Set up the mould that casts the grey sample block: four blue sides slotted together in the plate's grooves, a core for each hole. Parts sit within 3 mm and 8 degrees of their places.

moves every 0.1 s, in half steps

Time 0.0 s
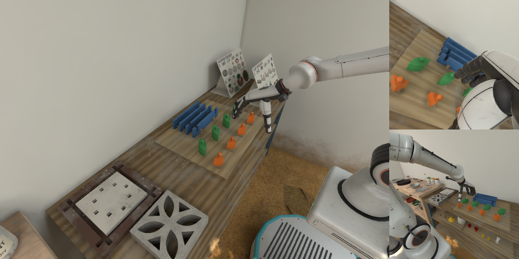C539 R564623419500600500427500568136t521485675i530648677m506649678r482650673l460647646e666523338

hold
hold
Ri501500500m501500500r500485502l500497502
Ri503500500m502500500r501441491l502469509
Rm503500500r502416458l509424494
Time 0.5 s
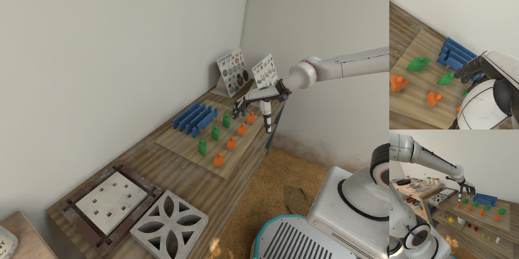C539 R564623419500600500427500568136t521485675i532648677m507649678r483608670l461627654e666523338

Ri503501500r503429424l511413454
Rr501467433l506445432
Rr501494465l502484452
R500500500r501500492l499503479
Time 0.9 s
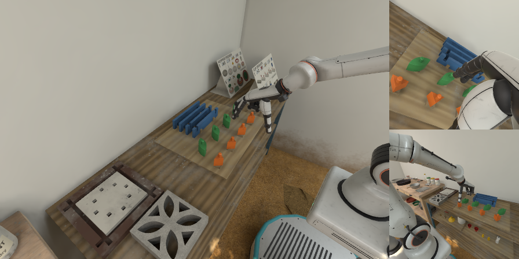C539 R564623419500600500427500568136t521484675i534648677m509649678r485557596l469554590e666523338

Ri500499500r501501498l501501494
R506498517t500506502i500494501m500494500l501501495
R510498546t500511502i500489501m500488500
R515500577502498504500t500511501i500493499m500488500
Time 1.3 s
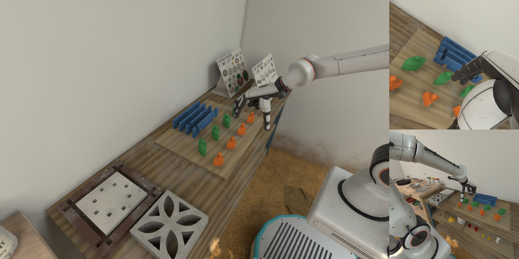C539 R565623425500600500426500568125t522492677i534637680m509640678r486557594l470555585e664523339

R520500603504494505500t500511500m500488500
R526498620505494506500t500509499i500494498m500488500
R526498626506494508500t500511500i500489500m500488500
R525498629508494507500t500512500i500488500m500488500
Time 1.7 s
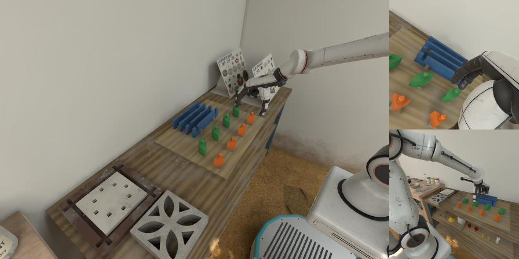C539 R570623452495600502423495563100t522505677i534627678m509625678r486557594l470555585e654522349

R525500629508494507500t500512500i500487500m500488500
R526498631508494507500t500511500i500488500m500488500
R526498626508494507500t500510500i500488500m500488500
R527498628509494509500t500510500i500488500m500488500
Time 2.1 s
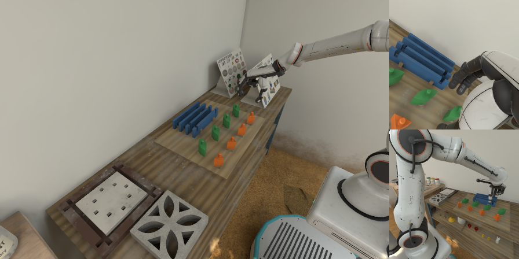C539 R575623481490599506420488559070t522519677i534611678m509610678r486557594l470555585e647526368

R525498627509496509500t500509500i500488500m500488500
R524498625508496507500t500509500i500488500m500488500
R522498617507496506500t500510500i500488500m500488500
R520498598506498504500t500510500i500488500m500489500
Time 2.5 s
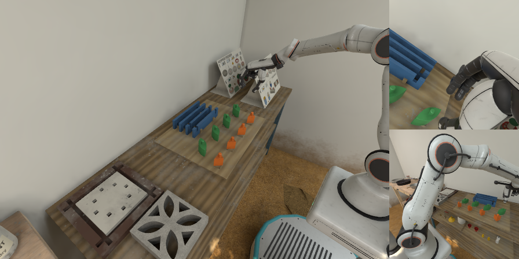C539 R581624508485599509418483555043t522531677i534596678m509595678r486557594l470555585e645535389

R515496572t500510500i500495500m500495500
R507496541t500511500i500495500m500496500
R502496514t500504499i500497499m500496499r500500499
Rt501515496i499489498m500490497r500500496l500501497
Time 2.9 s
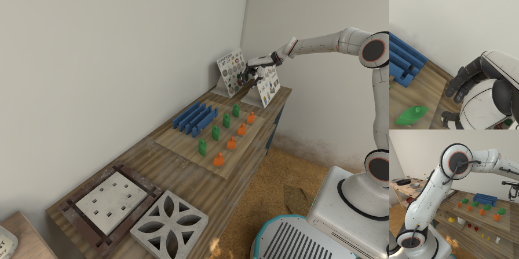C539 R582624516485598510418482555026t522541676i534589678m509588678r486557594l470555585e645541398

R498496495503500501500t500502500i500499500m501500500r500499500l501500500
Rt500508498i500497499m500498499r500500499l501500499
Rt499495502i501505501m500505502r500500502l500500502
Rt499497501m500503501l500500501 B501503500
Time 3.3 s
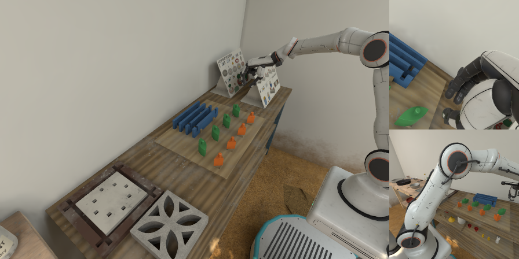C539 R582623516484598511418481555020t522546676i534587677m509587677r486557593l470556584e645540397

B505512500
B509523501
R496498495 B513534501
B517543501
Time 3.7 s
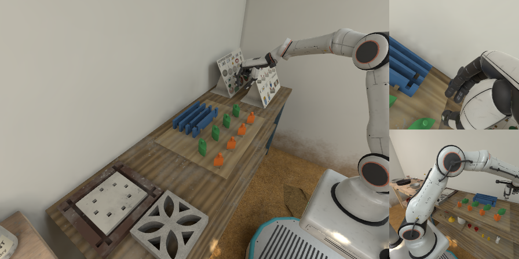C539 R573624512484598510418481554024t521544676i534589678m509589678r486557594l470555585e636540393

B520550501
B522555501
B523559501
B523559501
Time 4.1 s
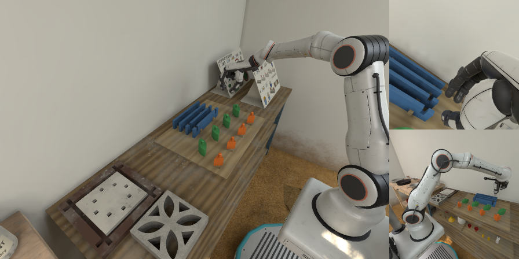C539 R546624498484598510418481554024t521544676i534589678m509589678r486557594l470555585e612540382

B522557501
B521553501
B518546501
B515538501
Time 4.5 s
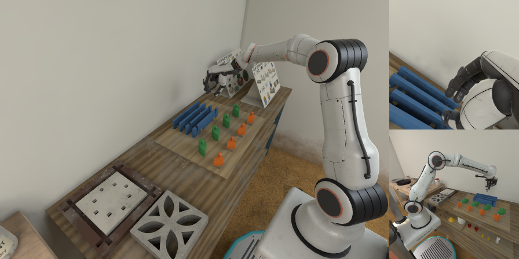C539 R524623487485598511418481554024t521544676i534589678m509589678r486557594l470555585e590540370

B511529501
B507517500
B503507500
hold
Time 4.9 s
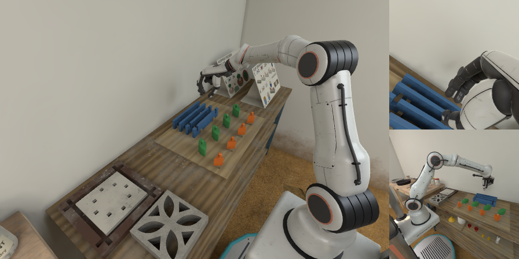C539 R518623484485598511418481554024t521544676i534589678m509589678r486557594l470555585e581540366

hold
hold
hold
hold
R501508497e500510500
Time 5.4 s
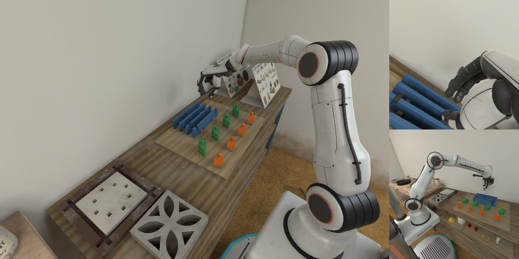C539 R518624484484598510418481554024t521544676i534589678m509589678r486557594l470555585e581540366

R501524497e500526500
R501540497e500538500
R501548497e499542503
R501544497e499542503
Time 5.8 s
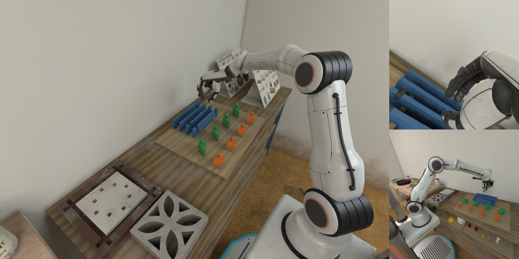C539 R518632484484598510418481554024t521544676i534589678m509589678r486557594l470555585e581547366

R502540499e500542500
R501538497e500542500
R501538497e500542500
R501534497e500540500
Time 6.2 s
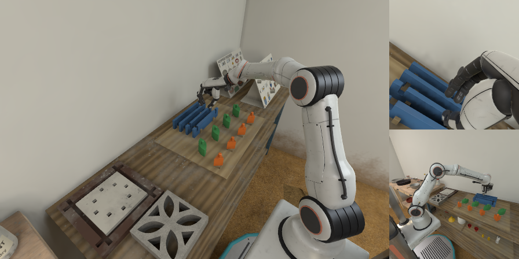C539 R518642484484598510418481554024t521544676i534589678m509589678r486557594l470555585e581557367

R501522497e501536497
R501508497
hold
hold
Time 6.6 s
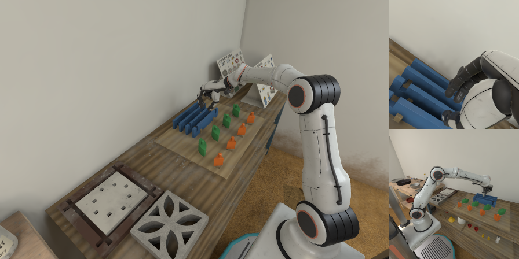C539 R518644484484598511418481554024t521544676i534589678m509589678r486557594l470555585e582561366

hold
hold
R502520499
R504546500
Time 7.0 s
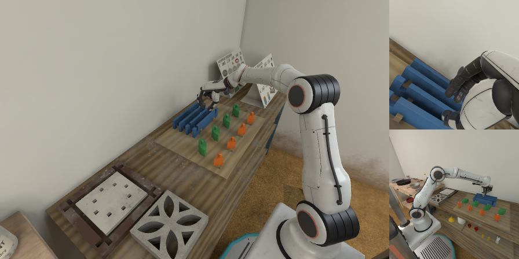C539 R518646484484598511418481554024t521544676i534589678m509589678r486557594l470555585e581561367

R507568501
R507574501500502500500
R506566499
R504548498
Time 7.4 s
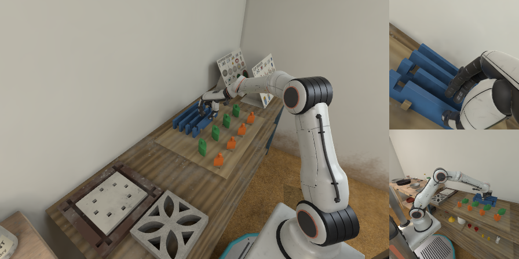C539 R519662485485598510418482555024t521544676i534589678m509589678r486557594l470555585e581565371

R501522497
hold
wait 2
R501498497
hold
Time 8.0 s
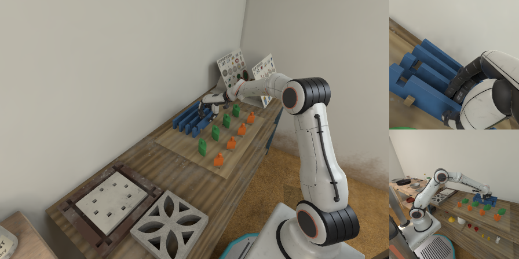C539 R519665485485598510418481555024t521544676i534589678m509589678r486557594l470555585e581566372

R502496495
hold
R501496497
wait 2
Rt500505500i500496500m500495500
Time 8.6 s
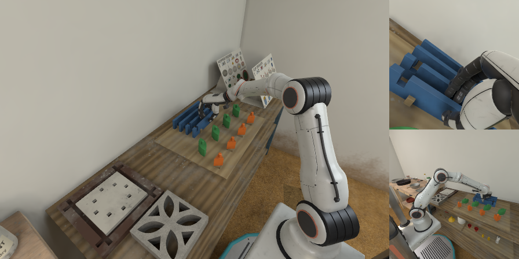C539 R519664485485598510418481555024t521544676i534589678m509589678r486557594l470555585e581565371

hold
Rt500505500i500495500m500495500
Rt500504500i500495500m500495500
Rt500504500i500495500m500494500
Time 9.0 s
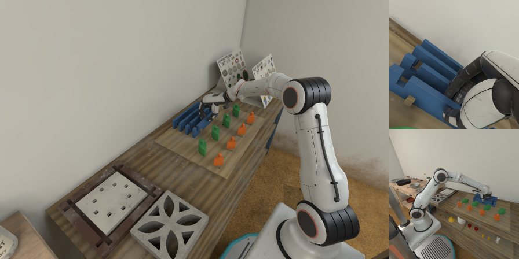C539 R519664485485598510418481555014t521549677i534584678m509584678r486557594l470555585e581565371

Rt500499500i500495500m500499500
Rt501514496i498494498m499494497r500500498l500500498
Rt503529489i497488495m499488493r500500496l501500496
Rt505541482i496483492m499482490r500500496
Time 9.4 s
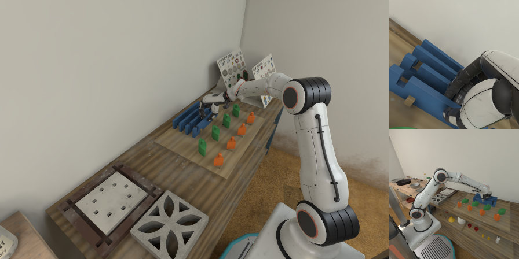C539 R519665484485598510418482555010t521550676i534582678m509582678r486557592l470556583e581565371

Rt505538483i497482492r500500496l501501496
R499482498t505538483i496481492m498481491r500500496l501501496
R499456498r500500496
R496424495r500501496l501501497
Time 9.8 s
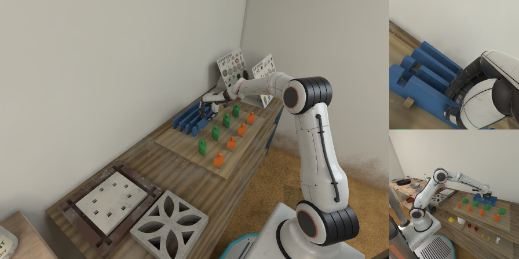C539 R519661484485598510418482555009t521552676i533582678m508581678r486557587l470557578e581564370

R490396487r500501496l500501497
R467400466
R437424438r499501496l500501497
R415460418
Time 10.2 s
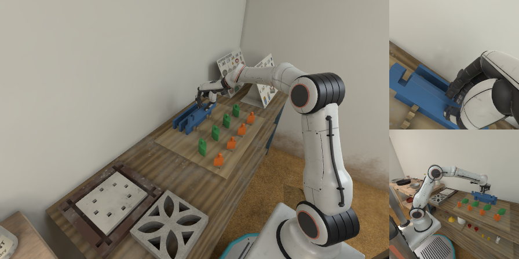C539 R512642478484598511418481555008t521552676i532582678m508581678r486558582l470558575e580558361

R406482409
R405494407499500498500r500502498l500501499
R406496409
R403496408
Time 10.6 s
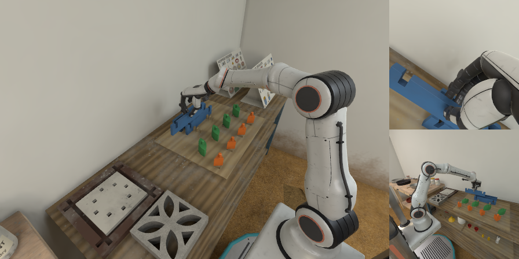C539 R490640458486598510419482555008t521552676i532582678m508581678r486560580l469559573e576552349

R403496408
R403498408
R406498409
R406496409497500499500
